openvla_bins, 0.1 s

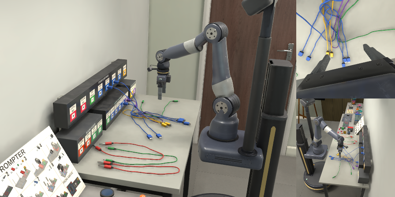R 80 -25 1890, -3 94 34, 23 -33 92, 110. Base. Camera 758, 3 -94 -34

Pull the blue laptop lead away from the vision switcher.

121 121 131 129 130 133 164 128 128 128
